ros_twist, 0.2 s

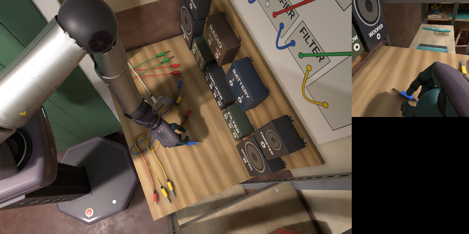R 540 -78 66, 64 -2 -77, -2 -100 0, 4, tips 16 34 123, 16 62 124, 7 43 72, -10 40 64, -21 39 58. Base. Camera 404 -233 892, 15 27 -95, 92 -38 4

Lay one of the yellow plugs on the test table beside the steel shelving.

twist: {linear: {x: -0.018, y: 0.136, z: 0.011}, angular: {x: -0.01, y: 0.03, z: 0.70}}
gripper: {position: 0.000}
thumb: {thumb_x: -0.003, thumb_y: -0.024, thumb_z: 0.005}
index: {index_x: -0.002, index_y: 0.016, index_z: 0.006}
middle: {middle_x: 0.000, middle_y: 0.000, middle_z: 0.005}
ring: {ring_x: 0.000, ring_y: 0.000, ring_z: 0.006}
little: {little_x: 0.000, little_y: 0.000, little_z: 0.000}
cmd_vel: {linear: {x: 0.000, y: 0.000}, angular: {z: 0.00}}
